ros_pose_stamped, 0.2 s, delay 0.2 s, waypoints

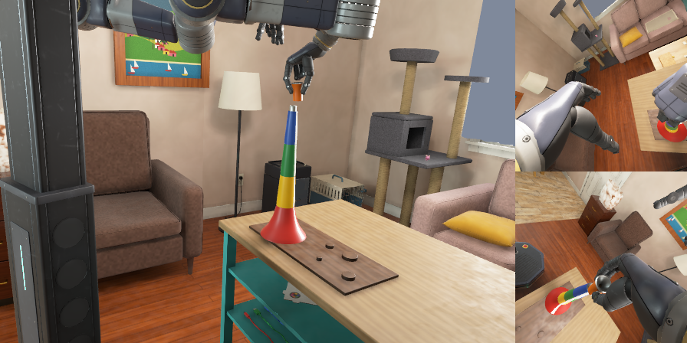R 525 -180 1233, 0 0 -100, -8 100 0, 19, tips 15 28 124, 24 61 125, 6 62 125, -10 42 56, -22 42 51. L 565 -41 1380, 0 0 -100, -100 0 0, 96, tips 15 12 123, 21 -106 124, 4 -106 125, -13 -107 122, -28 -104 102. Camera -451 -765 1272, 78 57 -25, 60 -80 6
right_pose: {position: {x: 0.5251, y: -0.1796, z: 1.2333}, orientation: {x: 0.039, y: -0.999, z: 0.002, w: 0.002}}
right_gripper: {position: 0.0186}
right_thumb: {thumb_x: 0.0148, thumb_y: 0.0282, thumb_z: 0.1240}
right_index: {index_x: 0.0236, index_y: 0.0614, index_z: 0.1249}
right_middle: {middle_x: 0.0062, middle_y: 0.0622, middle_z: 0.1248}
right_ring: {ring_x: -0.0102, ring_y: 0.0425, ring_z: 0.0557}
right_little: {little_x: -0.0218, little_y: 0.0417, little_z: 0.0508}
left_pose: {position: {x: 0.5652, y: -0.0412, z: 1.3800}, orientation: {x: 0.707, y: -0.707, z: -0.002, w: 0.000}}
left_gripper: {position: 0.0960}
left_thumb: {thumb_x: 0.0151, thumb_y: 0.0120, thumb_z: 0.1231}
left_index: {index_x: 0.0211, index_y: -0.1057, index_z: 0.1242}
left_middle: {middle_x: 0.0040, middle_y: -0.1062, middle_z: 0.1253}
left_ring: {ring_x: -0.0125, ring_y: -0.1069, ring_z: 0.1215}
left_little: {little_x: -0.0281, little_y: -0.1044, little_z: 0.1022}

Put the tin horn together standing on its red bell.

right_pose: {position: {x: 0.5318, y: -0.1638, z: 1.2365}, orientation: {x: 0.051, y: -0.999, z: 0.001, w: 0.001}}
right_gripper: {position: 0.0034}
right_thumb: {thumb_x: 0.0166, thumb_y: 0.0453, thumb_z: 0.1190}
right_index: {index_x: 0.0224, index_y: 0.0526, index_z: 0.1220}
right_middle: {middle_x: 0.0062, middle_y: 0.0533, middle_z: 0.1209}
right_ring: {ring_x: -0.0096, ring_y: 0.0414, ring_z: 0.0567}
right_little: {little_x: -0.0215, little_y: 0.0416, little_z: 0.0504}
left_pose: {position: {x: 0.5638, y: -0.0421, z: 1.3803}, orientation: {x: 0.707, y: -0.707, z: -0.001, w: 0.000}}
